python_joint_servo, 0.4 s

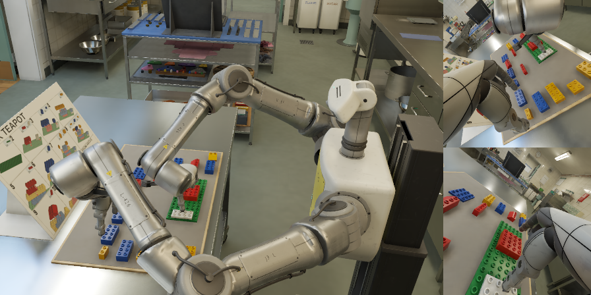R joints 125 12 -118 75 -63 109 -27, 530 -5 910, 0 -31 -95, 2 -95 31, 73, tips 9 -10 133, 16 112 134, 7 47 80, -11 43 71. L joints 75 65 -40 88 118 -90 -40, 648 280 1006, 0 0 -100, -7 100 0, 45, tips 12 -9 134, 16 -92 136, 7 -47 80, -11 -44 71. Torso joints 547. Base. Camera 242 1046 1702, 14 -85 -50, -98 -18 3
right.servo_j([2.179, 0.209, -2.056, 1.304, -1.105, 1.894, -0.463])
right.gripper.move(0.073)
right.move_thumb(0.009, -0.010, 0.133)
right.move_index(0.016, 0.112, 0.134)
right.move_middle(0.007, 0.047, 0.080)
right.move_ring(-0.011, 0.043, 0.071)
left.servo_j([1.301, 1.143, -0.690, 1.532, 2.062, -1.577, -0.706])
left.gripper.move(0.045)
left.move_thumb(0.012, -0.009, 0.134)
left.move_index(0.016, -0.092, 0.136)
left.move_middle(0.007, -0.047, 0.080)
left.move_ring(-0.011, -0.044, 0.071)
torso.move(0.547)
base.move(0.000, 0.000, 0.000)

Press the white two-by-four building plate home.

right.servo_j([2.144, 0.190, -2.066, 1.299, -1.116, 1.871, -0.442])
left.servo_j([1.301, 1.139, -0.691, 1.526, 2.061, -1.579, -0.709])
left.move_index(0.016, -0.093, 0.136)
left.move_middle(0.006, -0.047, 0.080)
